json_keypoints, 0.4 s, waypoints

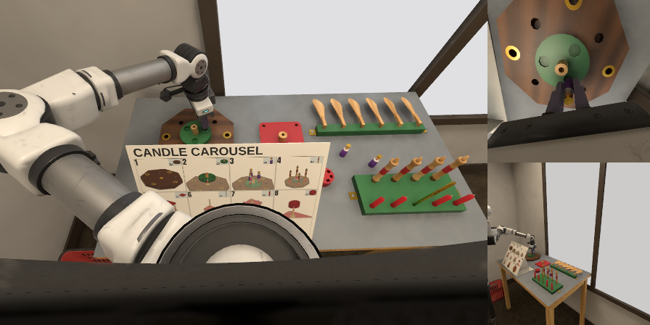R 729 110 75, 0 1 -100, 91 41 1, 18. Base. Head -2 60. Camera 237 -2 662, 50 -2 -87, -3 -100 0
{"arm": {"points": [728.2, 109.5, 195.5, 711.1, 102.6, 75.4, 746.1, 118.2, 75.6]}, "base": [0.0, 0.0, 0.000], "head": [-0.033, 1.047]}

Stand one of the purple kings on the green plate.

{"arm": {"points": [727.9, 110.9, 188.8, 719.1, 107.8, 68.8, 737.4, 115.9, 68.9]}, "base": [-0.1, -0.1, 0.000]}
